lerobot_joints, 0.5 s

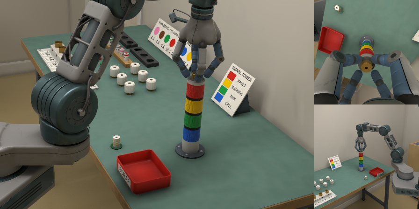R joints 58 -40 26 72 2 82 37, 561 -281 260, -1 0 -100, 54 -84 0, 37, tips 0 -28 157, 28 0 157, 0 28 158, -28 0 157. Torso joints 595. Base. Camera -675 -787 852, 79 40 -47, 47 -88 5
{"j1.pos": 58.1, "j2.pos": -39.9, "j3.pos": 26.3, "j4.pos": 71.8, "j5.pos": 2.1, "j6.pos": 82.1, "j7.pos": 37.0, "grip.pos": 23, "thumb_x.pos": 0.0, "thumb_y.pos": -27.8, "thumb_z.pos": 157.3, "index_x.pos": 27.9, "index_y.pos": 0.0, "index_z.pos": 157.1, "middle_x.pos": 0.0, "middle_y.pos": 28.0, "middle_z.pos": 157.6, "ring_x.pos": -27.6, "ring_y.pos": 0.0, "ring_z.pos": 157.1, "t1.pos": 595.4, "forward.pos": 0.0, "left.pos": 0.0, "turn_left.pos": 0.0}

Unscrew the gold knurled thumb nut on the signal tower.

{"j1.pos": 52.0, "j2.pos": -31.0, "j3.pos": 23.8, "j4.pos": 75.4, "j5.pos": -1.3, "j6.pos": 81.0, "j7.pos": 102.0, "grip.pos": 23, "thumb_x.pos": 0.0, "thumb_y.pos": -27.7, "thumb_z.pos": 157.3, "index_x.pos": 28.5, "index_y.pos": 0.0, "index_z.pos": 157.1, "middle_x.pos": 0.0, "middle_y.pos": 27.9, "middle_z.pos": 157.7, "ring_x.pos": -27.7, "ring_y.pos": 0.0, "ring_z.pos": 157.2, "t1.pos": 594.7, "forward.pos": 0.0, "left.pos": 0.0, "turn_left.pos": 0.0}
